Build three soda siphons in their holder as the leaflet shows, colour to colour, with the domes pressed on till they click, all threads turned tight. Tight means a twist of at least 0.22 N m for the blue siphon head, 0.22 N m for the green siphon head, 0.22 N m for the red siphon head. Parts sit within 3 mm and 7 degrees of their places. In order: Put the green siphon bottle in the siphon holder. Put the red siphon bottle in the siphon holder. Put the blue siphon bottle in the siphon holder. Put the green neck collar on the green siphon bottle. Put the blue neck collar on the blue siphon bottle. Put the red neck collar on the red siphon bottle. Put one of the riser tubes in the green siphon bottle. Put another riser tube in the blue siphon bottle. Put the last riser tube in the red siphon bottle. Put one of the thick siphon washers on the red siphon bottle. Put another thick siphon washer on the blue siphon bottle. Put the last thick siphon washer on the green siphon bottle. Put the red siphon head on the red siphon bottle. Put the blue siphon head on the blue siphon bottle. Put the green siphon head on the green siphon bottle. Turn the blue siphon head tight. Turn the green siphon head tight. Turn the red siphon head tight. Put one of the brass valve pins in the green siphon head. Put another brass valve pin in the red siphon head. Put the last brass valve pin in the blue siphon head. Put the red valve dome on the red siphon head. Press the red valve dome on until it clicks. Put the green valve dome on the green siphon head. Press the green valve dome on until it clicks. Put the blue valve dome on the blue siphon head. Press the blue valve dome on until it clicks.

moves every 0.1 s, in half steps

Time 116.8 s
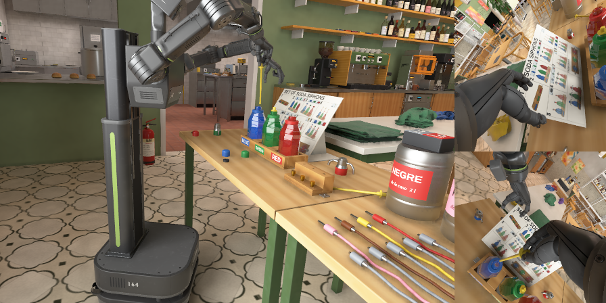C516 R539497602499600500583501556005t511528606i518545605m503545604r492534553l482533548e489457519 L558517641500600500410500544063t513498605i520423605m505423605r492466555l482467550e477488693

hold
R498498496
hold
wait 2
R498510500494500506500
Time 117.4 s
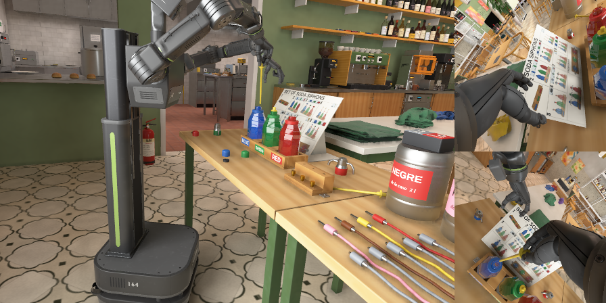C516 R539497602499600499583501556005t511528606i518545605m503545604r492534553l482533548e489457519 L558517641500600500410500544063t513498605i520423605m505423605r492466555l482467550e477488693

R498522504492500512500
R498538504492500510500
R498552502
R498574496
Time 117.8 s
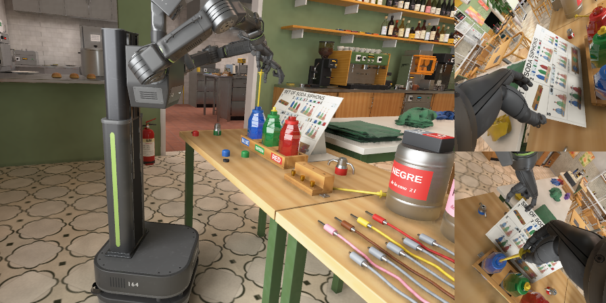C516 R539504602494600495583508555005t511528606i518545605m503545604r492534553l482533548e491460522 L558517641500600500410500544063t513498605i520423605m505423605r492466555l482467550e477488693

R498588496e516524496
R496602496e518528498
R496606498e520530503
R496602498e520532505
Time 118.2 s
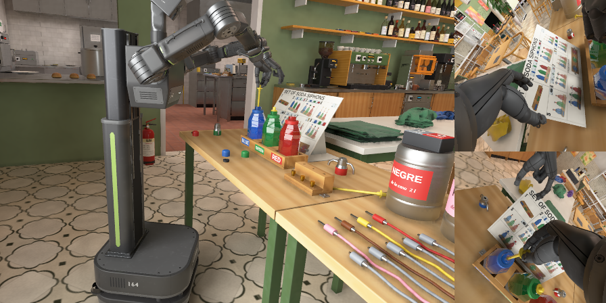C516 R539523602494600495583508555005t511528606i518545605m503545604r492534553l482533548e494465521 L558517641500600500410500544063t513498605i520423605m505423605r492466555l482467550e477488693

R498592498
R498572498
R498552498
R496528498
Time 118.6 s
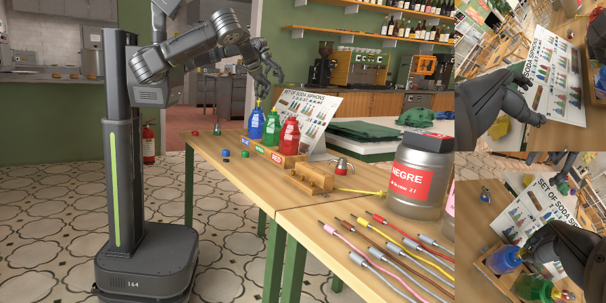C516 R539535602494600495583508555005t511528606i518545605m503545604r492534553l482533548e497469522 L558517641500600500410500544063t513498605i520423605m505423605r492466555l482467550e477488693

R496512498
hold
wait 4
R498500500
R500504500
